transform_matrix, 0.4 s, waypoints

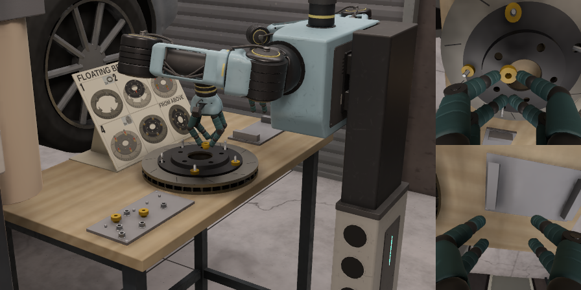R 382 -324 968, -10 -2 -99, 17 -99 0, 59, tips 19 -37 131, 19 38 131, -19 37 131, -19 -37 131. L 369 6 954, 2 -9 -100, 97 26 -1, 18, tips 19 17 131, 19 -17 130, -19 -7 128, -19 8 128. Base. Camera -565 1375 1546, 52 -78 -35, -84 -55 0
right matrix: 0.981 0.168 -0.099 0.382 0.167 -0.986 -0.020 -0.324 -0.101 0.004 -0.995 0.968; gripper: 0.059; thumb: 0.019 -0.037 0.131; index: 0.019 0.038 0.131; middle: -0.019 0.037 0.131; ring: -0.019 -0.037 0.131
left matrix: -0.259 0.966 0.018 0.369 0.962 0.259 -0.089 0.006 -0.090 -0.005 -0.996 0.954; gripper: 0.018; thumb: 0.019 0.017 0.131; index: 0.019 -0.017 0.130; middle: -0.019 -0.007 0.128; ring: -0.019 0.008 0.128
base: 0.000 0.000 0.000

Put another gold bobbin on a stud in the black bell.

right matrix: 0.981 0.168 -0.099 0.382 0.167 -0.986 -0.019 -0.324 -0.101 0.002 -0.995 0.968; gripper: 0.058; middle: -0.019 0.038 0.131
left matrix: -0.320 0.947 0.032 0.390 0.942 0.321 -0.098 -0.112 -0.103 -0.001 -0.995 0.954; gripper: 0.004; thumb: 0.019 0.015 0.131; index: 0.019 -0.014 0.129; middle: -0.019 -0.014 0.130; ring: -0.019 0.014 0.130
